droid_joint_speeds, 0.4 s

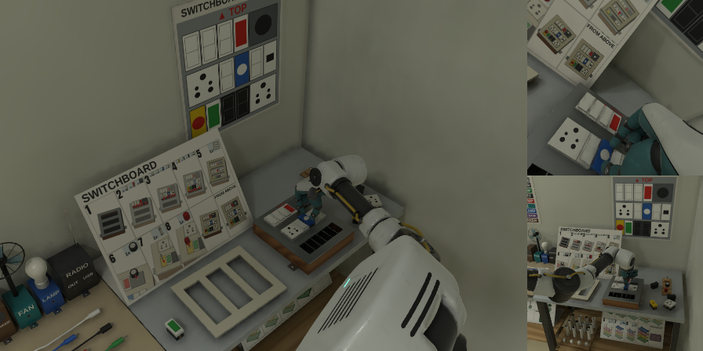R joints 23 58 55 63 -55 -18, 436 -701 84, 0 1 -100, 97 -25 0, 10, tips 15 29 124, 15 64 126, 6 44 74, -10 40 66, -21 39 60. Torso joints 368. Base. Camera -24 244 1051, 42 -66 -63, -84 -54 0

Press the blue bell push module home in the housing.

[0.11, -0.10, -0.19, -0.04, 0.05, -0.15, 0.89, 0.000, 0.000, 0.000, 0.000, 0.000, 0.000, 0.000, 0.000, 0.000, 0.000, 0.000, 0.000, 0.000, 0.000, 0.000, 0.000, 0.000, 0.000, 0.000]
